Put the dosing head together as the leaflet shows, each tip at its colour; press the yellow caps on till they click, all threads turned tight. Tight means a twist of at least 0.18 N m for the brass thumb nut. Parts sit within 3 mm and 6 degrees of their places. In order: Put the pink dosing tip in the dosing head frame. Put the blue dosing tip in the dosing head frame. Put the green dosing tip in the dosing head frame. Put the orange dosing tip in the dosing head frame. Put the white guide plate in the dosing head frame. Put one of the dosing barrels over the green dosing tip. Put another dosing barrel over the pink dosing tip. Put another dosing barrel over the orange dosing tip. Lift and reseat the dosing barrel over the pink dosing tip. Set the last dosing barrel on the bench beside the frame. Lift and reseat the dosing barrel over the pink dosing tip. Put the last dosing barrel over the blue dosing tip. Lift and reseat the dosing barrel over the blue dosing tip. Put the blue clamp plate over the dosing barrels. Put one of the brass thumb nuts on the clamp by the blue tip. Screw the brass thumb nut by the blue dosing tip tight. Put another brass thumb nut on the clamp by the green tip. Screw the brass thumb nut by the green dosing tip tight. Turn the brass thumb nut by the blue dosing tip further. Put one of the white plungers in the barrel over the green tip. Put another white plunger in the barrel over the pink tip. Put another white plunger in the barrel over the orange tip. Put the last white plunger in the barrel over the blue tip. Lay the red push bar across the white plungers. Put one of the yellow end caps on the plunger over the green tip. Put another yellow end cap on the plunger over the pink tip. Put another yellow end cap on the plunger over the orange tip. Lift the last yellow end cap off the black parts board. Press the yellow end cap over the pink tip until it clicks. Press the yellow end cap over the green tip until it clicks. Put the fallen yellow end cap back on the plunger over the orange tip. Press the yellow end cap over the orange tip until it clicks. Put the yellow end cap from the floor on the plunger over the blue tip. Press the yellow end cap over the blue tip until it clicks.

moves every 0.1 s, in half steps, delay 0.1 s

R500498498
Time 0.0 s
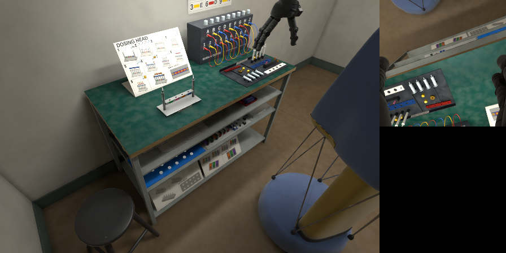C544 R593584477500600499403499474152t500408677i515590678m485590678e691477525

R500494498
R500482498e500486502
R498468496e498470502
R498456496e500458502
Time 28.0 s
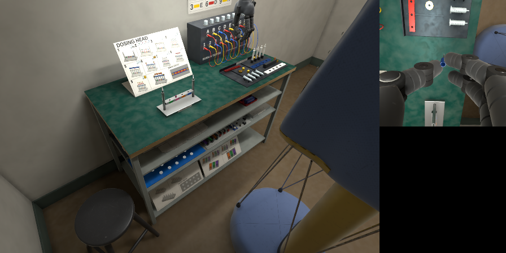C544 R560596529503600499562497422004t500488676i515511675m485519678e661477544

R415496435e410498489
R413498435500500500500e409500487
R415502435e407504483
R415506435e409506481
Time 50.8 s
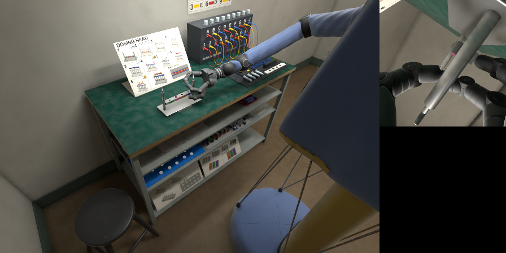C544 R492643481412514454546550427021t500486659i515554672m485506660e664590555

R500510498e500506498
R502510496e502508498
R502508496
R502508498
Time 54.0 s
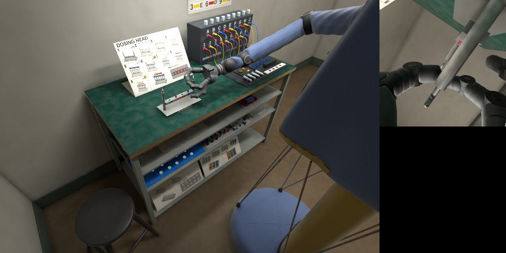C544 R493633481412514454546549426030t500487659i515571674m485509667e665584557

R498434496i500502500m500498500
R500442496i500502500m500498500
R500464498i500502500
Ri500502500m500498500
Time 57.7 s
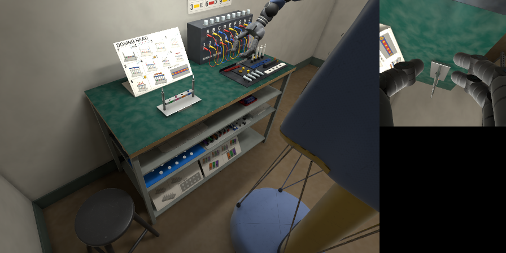C544 R573620539447580472567520429035t500464677i515522678m485521678e727532548

R583516559512506471500t500513500i500498500
R585516561512504471500t500502499i500496499m500496499
R583518559512504471500t500501500i500499500m500499500
R581520559512506471500t500502500i500499500m500499500e498484500
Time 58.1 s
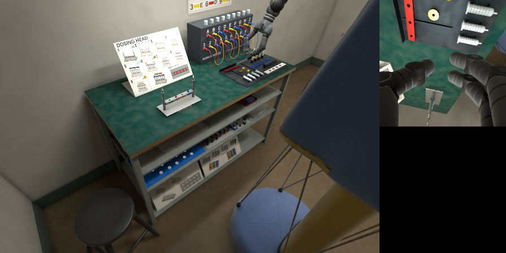C544 R592624553463591480568512427020t500475677i515518678m485518678e730529547

R583520561512506473500t500507498i500497499m500498499e502484498
R583520561511506475500t500501500i500501500m500501500
R583522559511504475500t500502500i500501500m500501500
R585524559511504475500
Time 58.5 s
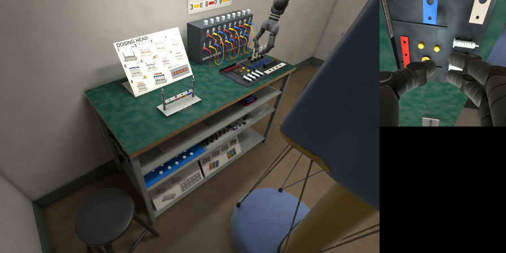C544 R611629567479597489566505425016t500479676i515517678m485518678e732528545

R583526559511504479500e502502498
R581528559511504481500e506500496
R577528554511504483500
R567528548509504484500
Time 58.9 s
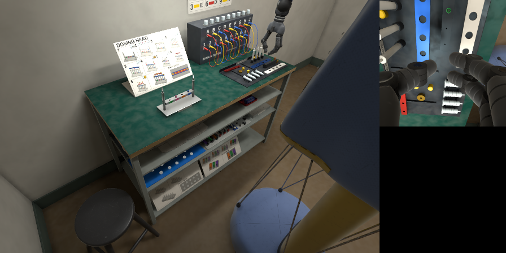C544 R629636580493600496564502423016t500480676i515518678m485518678e734528544

R546530533507502488500
R523526515504500492500
R508512504
hold
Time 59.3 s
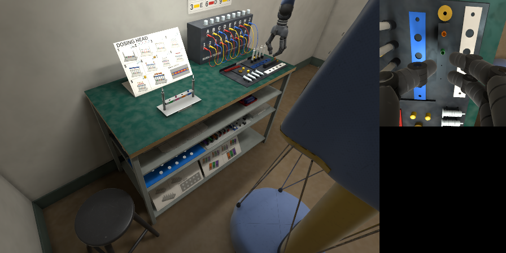C544 R638642587500600499563500422016t500480676i515518678m485518678e734530544

R500498496
hold
R500504498
R498520498
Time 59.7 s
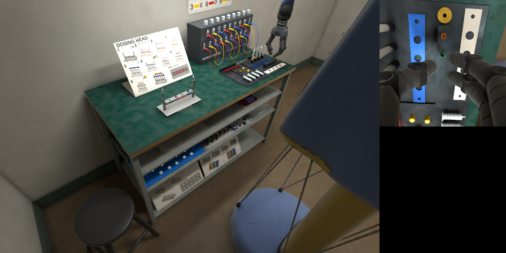C544 R639642587500600500563500422016t500480676i515518678m485518678e734530545

R498534496
R498534498e496506504
R500528498
R500516496
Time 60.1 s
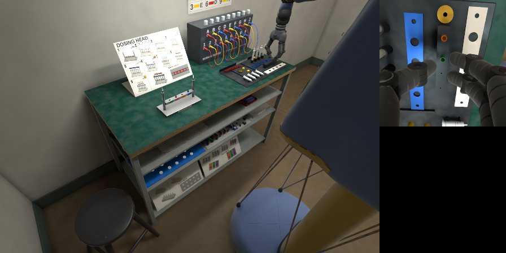C544 R638650587500600500563500422016t500480676i515518678m485518678e732532546

R500510496
hold
hold
hold
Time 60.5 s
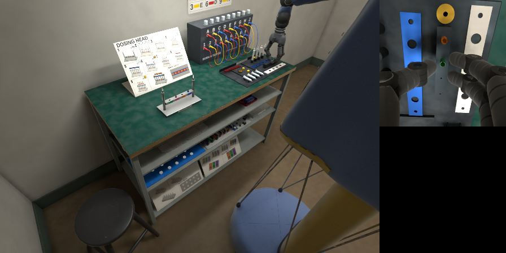C544 R638652587500600500563500422016t500480676i515518678m485518678e732532546

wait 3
R500494498
hold
hold
Rt500502500i500498500
Rt500504499i500496498
hold
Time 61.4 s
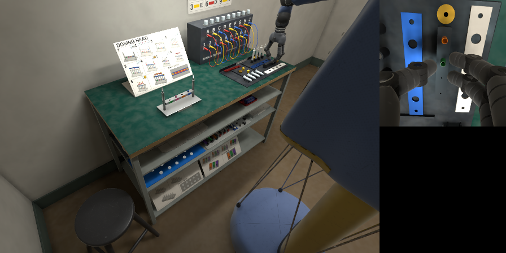C544 R638652587500600500563500422014t500481676i515517677m485518678e732532546

Rt500504499i500496498
Rt500503499i500496498
Rt500503500
Rt500503499i500497499
Rt500503499
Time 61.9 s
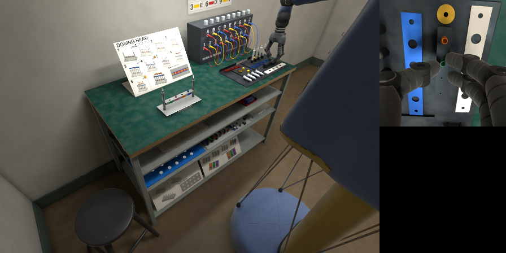C544 R638652587500600500563500422007t500486675i515512675m485518678e732532546

Rt500504499i500498499
Rt500503500i500498500
hold
hold
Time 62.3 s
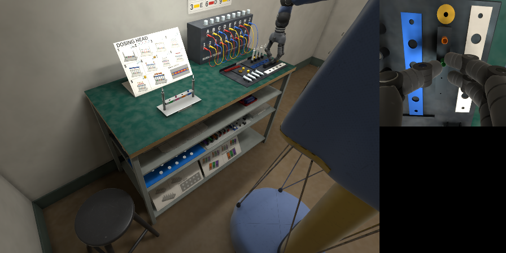C544 R638652587500600500563500422004t500488675i515512675m485518678e732532546

R498488496i500497499
R498478496
R496458496i500496498
R491440489
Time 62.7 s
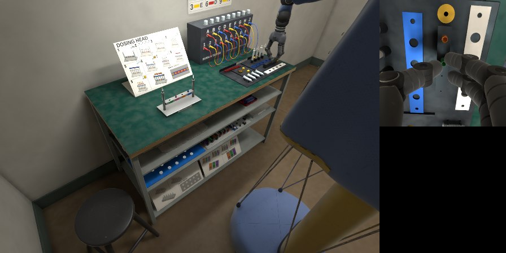C544 R638649587500600500563500422004t500488675i515511675m485518678e733531545

R464436470
R438440453e459472516
R423450442e441456521
R419458439e437446519
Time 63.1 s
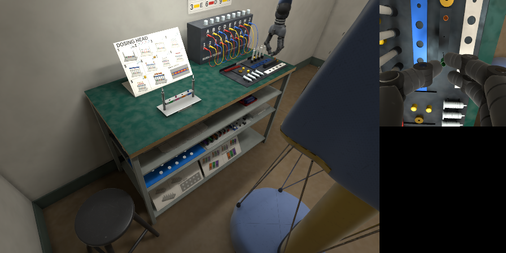C544 R629636580500600500563500422004t500488675i515511675m485519678e726524548

R421462438e433456518
R421462438498502498500e433470520
R419466437e429456516
R417468437e421444512
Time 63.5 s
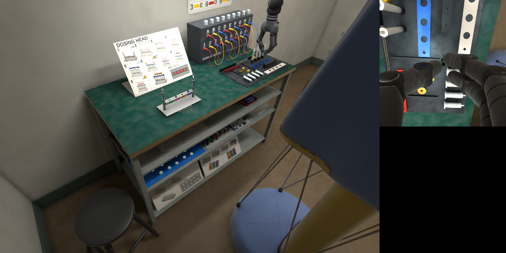C544 R611628566501600500562499422004t500488675i515511675m485519678e710513551

R415468435e421452510
R417470437
R419472436
R417474435
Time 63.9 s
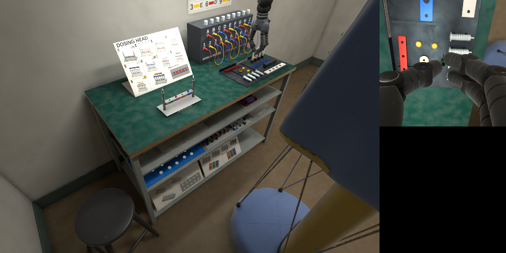C544 R592622553502600500562499422004t500488675i515511675m485519678e692504554

R417474437e412476503
R417474437500500500500e412470499
R415476435500500500500e405448487
R415478435498500500500e403452483
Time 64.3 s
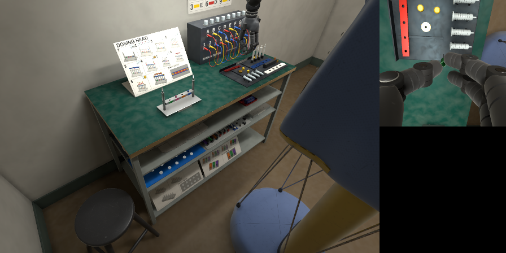C544 R573617539502600500562499422004t500488675i515511675m485519678e670495553

R417478435e411474487
R417480435498500500500e410488489
R417482437e411492487
R415482435e411494483
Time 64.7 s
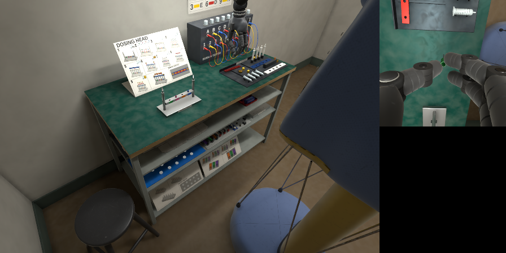C544 R555613525503600499562497422004t500488675i515511675m485519678e649489549

R414484433500500500500e409494479
R416486433e407496475
R415486435e409498473
R415488435e411500471
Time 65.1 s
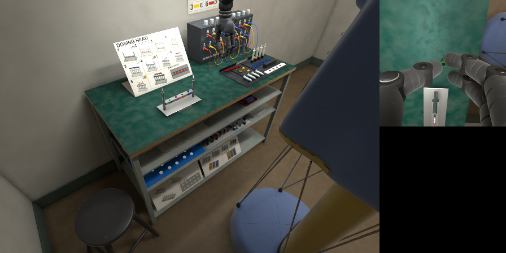C544 R536610511504600499562497422004t500488675i515511675m485519678e627487543

R415490435500500500500e410504467
R416494433e410506463
R416496433e412508461
R415498435e414508457
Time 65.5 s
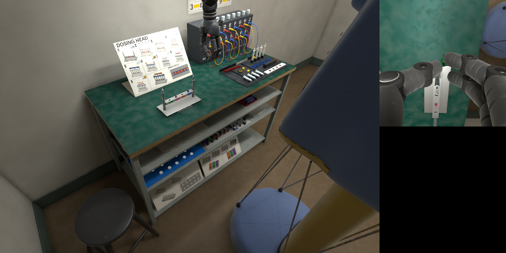C544 R517609496505600499562496422004t500488675i515511675m485519678e606487534

R415500435498502500500e416512455
R415502435
R415508435
R416516433
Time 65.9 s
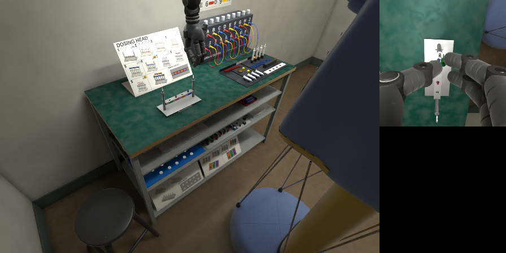C544 R497609483505600498561495421004t500488675i515511675m485519678e587490522

R417522435
R421528438e419528437
R425542442
R433554448
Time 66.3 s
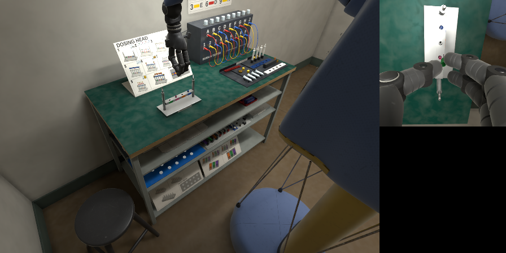C544 R479616469506600498561495421004t500488675i515511675m485519678e569496509

R448568461500500500500
R463576472
R483564485
R498544494
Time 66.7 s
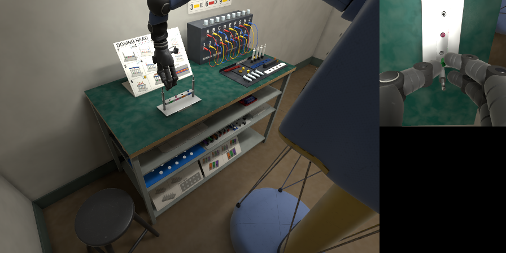C544 R468631461507600497561494421004t500488675i515511675m485519678e559508502

R504520498
R502504500
hold
R500498498
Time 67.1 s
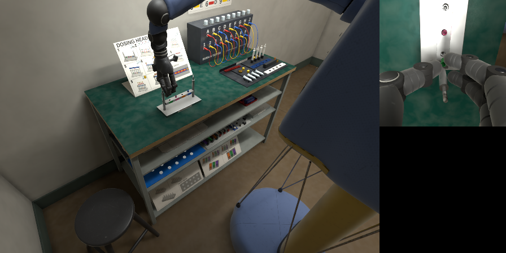C544 R468635461506600498561495421004t500488675i515511675m485519678e558510503

hold
hold
R502498498
R504500498
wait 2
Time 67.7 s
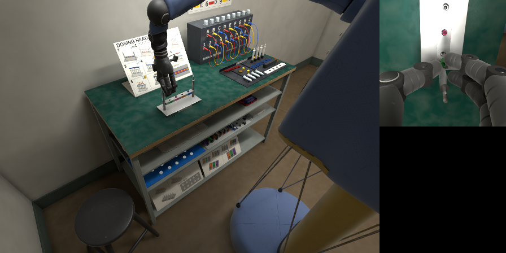C544 R469636461506600498561495421004t500488675i515511675m485519678e558510503

hold
R502506496503500512500
R504514494505500520500
R508518496503500514500
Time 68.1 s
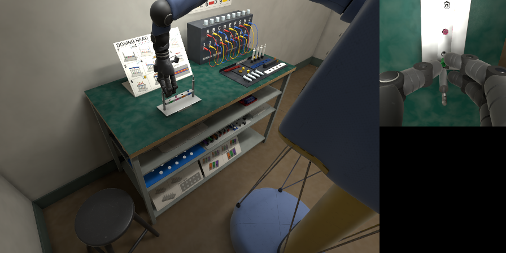C544 R469638460498600500561501421004t500488675i515511675m485519678e561511507

R504522496e502512508
R500524498
R498520498
R500512498
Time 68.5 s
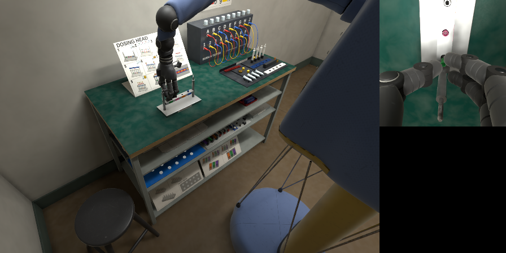C544 R469643460496600500561503421004t500488675i515511675m485519678e561513508

R502504498
hold
R502500498
hold
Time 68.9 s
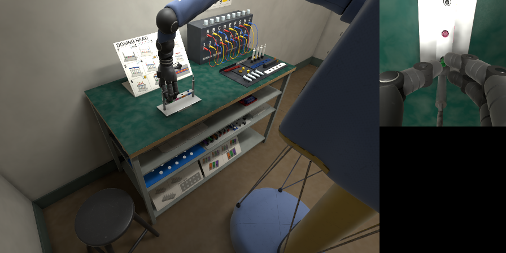C544 R469644460496600500561503421004t500488675i515511675m485519678e561514508

R500498498
Ri500498499
Rt500501500i500499500
R500496498t500499500i500501500m500501500
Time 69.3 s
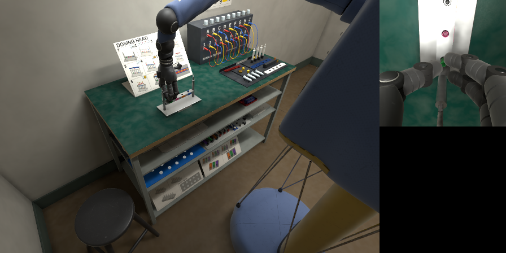C544 R469644460496600500561503421004t500488676i515511675m485519678e561514508

R500494498t500498500i500502500m500503500
R502490498t500498500i500502500m500501500
R502476498t500498500m500499500
R504456500t500496500i500502500
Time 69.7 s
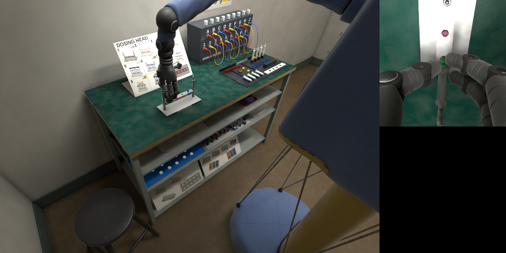C544 R469641460496600500561503421008t500486676i515513675m485520678e561513508

R517436511t500495500i500502501
R537426526i500504502
R560434543t500497501i500504503e560450543
R575450552
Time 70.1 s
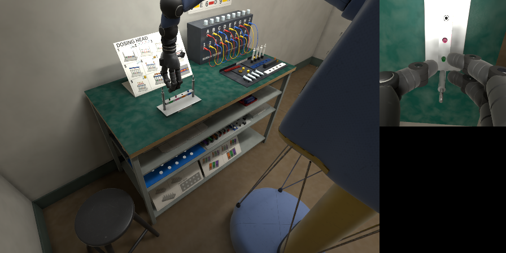C544 R477627466495600500561503421014t500481676i515517677m485519678e571502514

R583462561i500502501
R585472563
R587478563e581480555
R585484561
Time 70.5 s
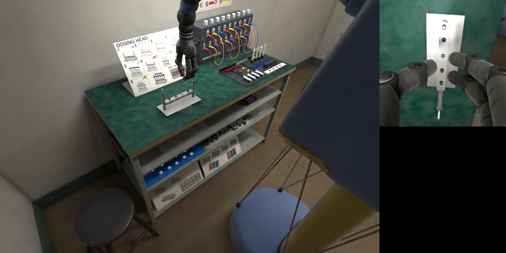C544 R495621480495600500561503421016t500480677i515518678m485519678e590496528

R585488561500500496500
R585488561
R583492561e586490543
R585494563e588492541
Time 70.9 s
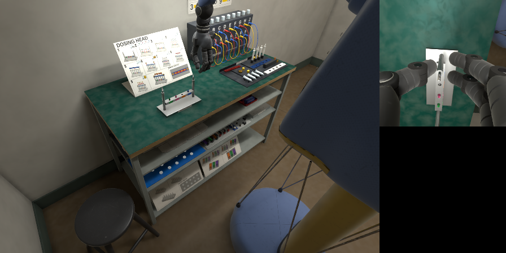C544 R514619494496600500561503421016t500480677i515518678m485519678e609493538

R587496563e590496539
R587496563e592500535
R587498561e592504531
R585500559500498496500e591506529
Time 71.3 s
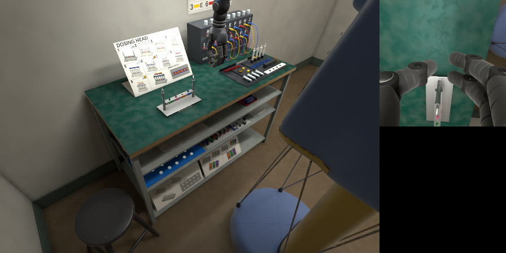C544 R534619509496600500561503421016t500480677i515518678m485519678e631492546

R583500561e591506525
R585502563e597506523
R585502561e597508519
R585504561e595512515
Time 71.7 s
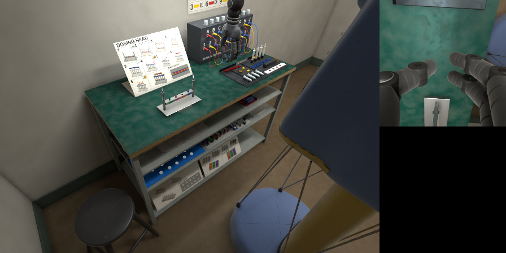C544 R553619523497600500562502422016t500480677i515518678m485519678e653493551

R585504561e594514511
R585504561500500498500e596516509
R585506561e592518505
R587508563e590520501
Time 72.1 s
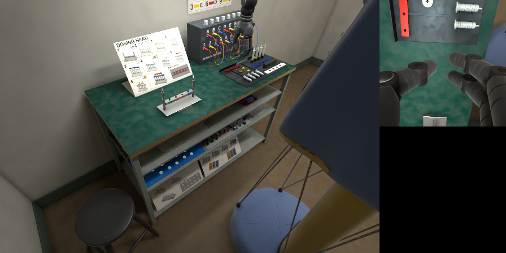C544 R572621538498600500562501422016t500480677i515518678m485519678e675496553

R585508561
R583508561502500498500
R585510561e582526494
R583510561e579522490
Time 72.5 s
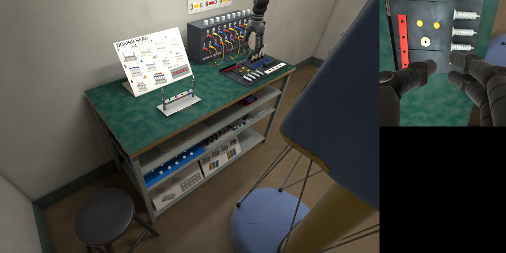C544 R592624552498600500562501422016t500480677i515518678m485519678e695501552

R583512561500500498500e579524488
R583512561e575526486
R583512561
R583514559502500498500
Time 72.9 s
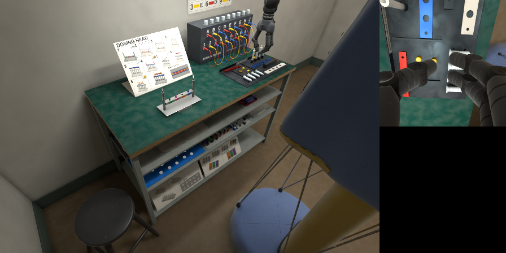C544 R611627567498600499562500422016t500480677i515518678m485519678e713507549

R583516559e559530485
R583518561e557526483
R583520561502500498500e551530485
R581524559e545532486
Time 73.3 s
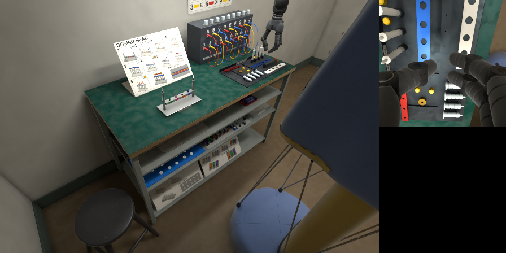C544 R629632581499600499562500422016t500480677i515518678m485519678e727513545

R575528556e541536488
R567532548e536552492
R546534531e522546497
R521530513
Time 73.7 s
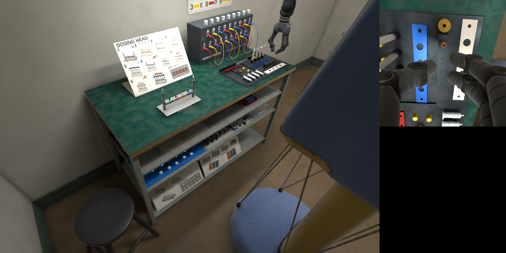C544 R644640591499600499562500422016t500480677i515518678m485519678e735522542

R506514502
hold
R498496496
hold
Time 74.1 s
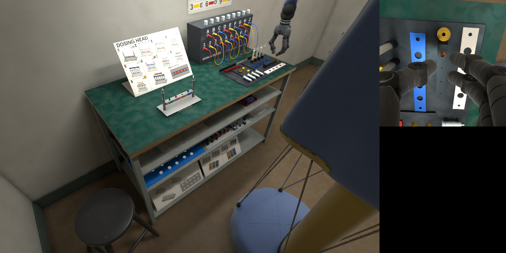C544 R645642592500600500562500422016t500480677i515518678m485519678e736523542

hold
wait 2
R498496496
hold
hold
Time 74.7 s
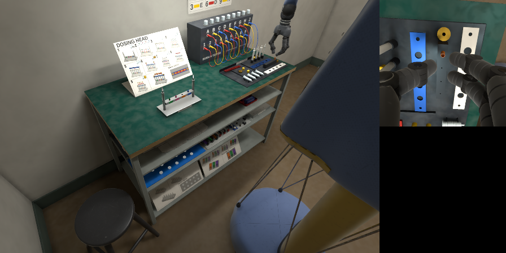C544 R645642592500600500562500422016t500480677i515518678m485519678e736523542

hold
R498516498
R498534498e489522509
R500536498e496532508
R500530496500500500500e498530506
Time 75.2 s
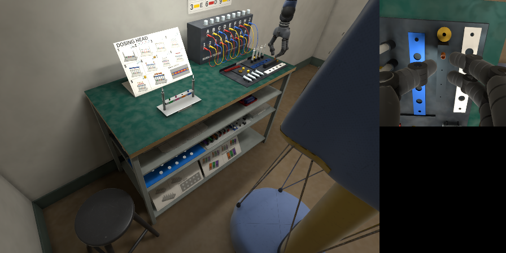C544 R645648592500600500562500422016t500480677i515518678m485519678e735526544

R500520496
R500510498
hold
hold
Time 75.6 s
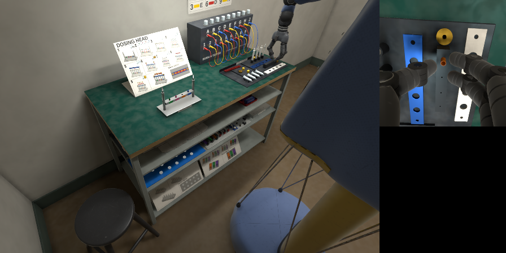C544 R645652592500600500562500422016t500480677i515518678m485519678e734528544

hold
Rt500504499i500496499
hold
Rt500504499
Rt500504499i500496498
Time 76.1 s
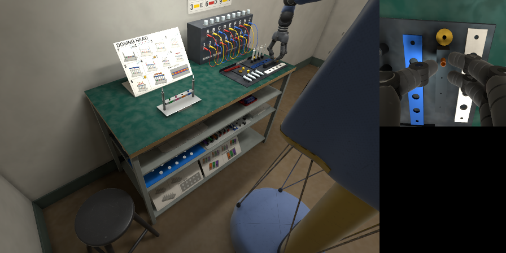C544 R645652592500600500562500422011t500483676i515515677m485519678e735528544

Rt500504499i500496498
Rt500504499i500496498
Rt500504499i500496498
hold
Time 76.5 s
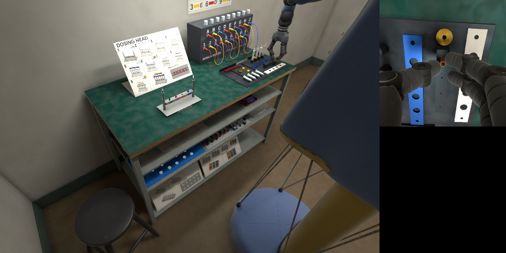C544 R645652592500600500562500422005t500487675i515512675m485519678e735528544

Rt500503499i500496498
hold
hold
R498488496i500497499
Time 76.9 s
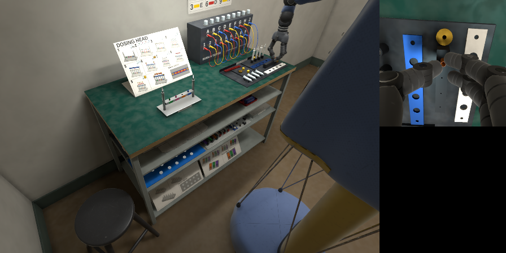C544 R645652592500600500562500422004t500488675i515511674m485519678e735528544

R498478496t500502500
R498456498i500498500
R496438494
R481422481
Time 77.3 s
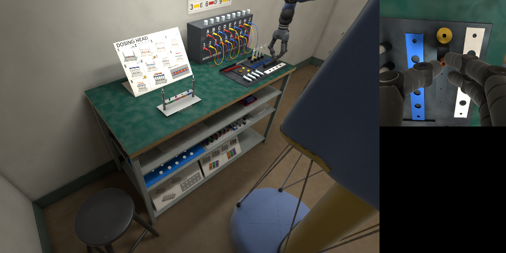C544 R644646592500600500562500422004t500488675i515511675m485519678e736527543

R462416468e480468505
R444422457e465458510
R433434450498500498500
R427444444
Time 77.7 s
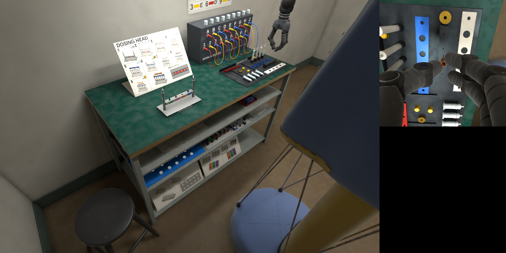C544 R635629585500600500562500422004t500488675i515512675m485519678e731518544

R425450442
R423456440e441464517
R421460440e431442512
R419462437500500498500e429440510
